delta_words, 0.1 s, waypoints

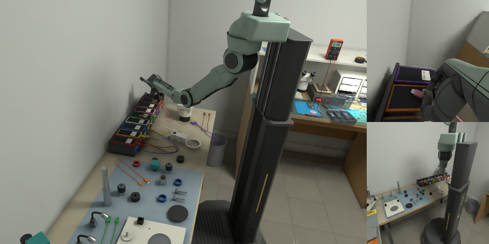R -154 896 1777, -28 94 19, 56 0 83, 5, tips 22 39 129, 24 74 131, 8 53 90, -13 48 80. Base. Camera 1745, 3 52 86, 100 -6 0

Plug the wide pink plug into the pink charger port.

R left 1 down 16 away 1 ccw 1 open 1t500500500i500500500m500500500r500500500 B501500500
